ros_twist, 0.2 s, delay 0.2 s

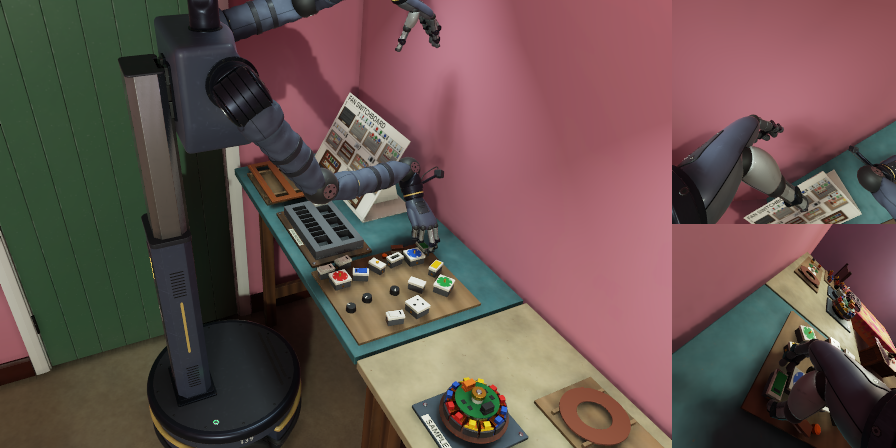R 578 -261 849, 0 0 -100, 2 -100 0, 54, tips 15 12 124, 24 81 125, 6 81 125, -10 40 66, -21 40 59. L 607 -65 1371, 0 0 -100, -100 0 0, 96, tips 15 12 123, 21 -106 124, 4 -106 125, -13 -107 122, -28 -104 102. Base. Camera -242 -1384 1853, 35 74 -57, 91 -41 3

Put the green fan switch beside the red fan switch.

right_twist: {linear: {x: -0.001, y: 0.002, z: -0.006}, angular: {x: 0.00, y: 0.01, z: 0.01}}
right_gripper: {position: 0.054}
right_thumb: {thumb_x: 0.000, thumb_y: 0.000, thumb_z: 0.000}
right_index: {index_x: 0.000, index_y: 0.000, index_z: 0.000}
right_middle: {middle_x: 0.000, middle_y: 0.000, middle_z: 0.000}
right_ring: {ring_x: 0.000, ring_y: 0.000, ring_z: 0.000}
right_little: {little_x: 0.000, little_y: 0.000, little_z: 0.000}
left_twist: {linear: {x: 0.000, y: 0.000, z: 0.000}, angular: {x: 0.00, y: 0.00, z: 0.00}}
left_gripper: {position: 0.096}
left_thumb: {thumb_x: 0.000, thumb_y: 0.000, thumb_z: 0.000}
left_index: {index_x: 0.000, index_y: 0.000, index_z: 0.000}
left_middle: {middle_x: 0.000, middle_y: 0.000, middle_z: 0.000}
left_ring: {ring_x: 0.000, ring_y: 0.000, ring_z: 0.000}
left_little: {little_x: 0.000, little_y: 0.000, little_z: 0.000}
cmd_vel: {linear: {x: 0.000, y: 0.000}, angular: {z: 0.00}}
